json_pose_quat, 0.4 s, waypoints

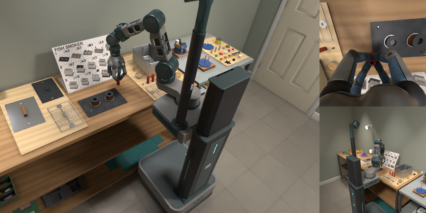R 476 235 128, -11 0 -99, 75 66 -8, 13, tips 0 -16 157, 14 0 156, 0 16 157, -18 0 157. Base. Camera -636 827 1063, 55 -48 -68, -59 -80 9
{"arm": {"position": [0.476, 0.235, 0.128], "rotation": [0.051, -0.415, -0.908, 0.023], "gripper": 0.013, "thumb": [0.000, -0.016, 0.157], "index": [0.014, 0.000, 0.156], "middle": [0.000, 0.016, 0.157], "ring": [-0.018, 0.000, 0.157]}, "base": [0.000, 0.000, 0.000]}

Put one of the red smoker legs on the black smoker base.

{"arm": {"position": [0.493, 0.379, 0.127], "rotation": [0.047, -0.419, -0.906, 0.019], "gripper": 0.000, "thumb": [0.000, -0.003, 0.150], "index": [-0.005, 0.000, 0.145], "middle": [0.000, -0.006, 0.144], "ring": [0.005, 0.000, 0.144]}}
